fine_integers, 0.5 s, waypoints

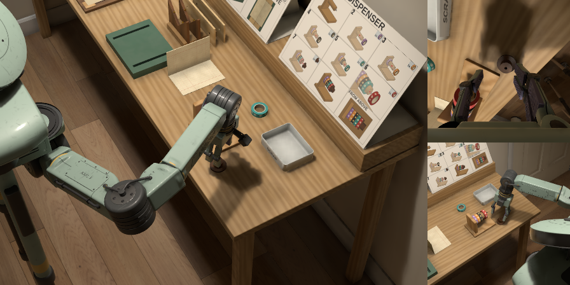R 659 -158 61, 8 18 -98, -91 -39 -14, 62. Base. Camera -11 -1215 1571, 34 55 -76, 85 -53 -1
65940,-15773,6109,-24696,16041,516,6198,0,0,0

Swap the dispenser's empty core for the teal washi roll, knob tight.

68883,-14737,7789,-18463,14707,1786,6202,-18,4,-5
